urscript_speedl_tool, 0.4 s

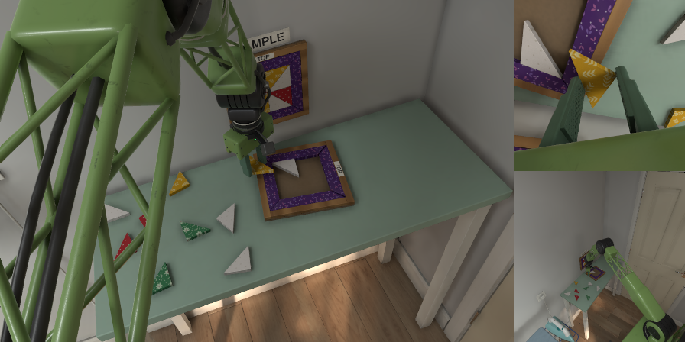R -90 708 657, -1 100 0, -68 0 -73, 40. Base. Camera 759, -9 74 67, 99 12 0

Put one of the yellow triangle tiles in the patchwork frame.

speedl(in_tool([0.096, -0.083, 0.042, 0.00, 0.02, -0.19]), a=5)
rq_move(252)
set_base([0.000, 0.000, 0.000])
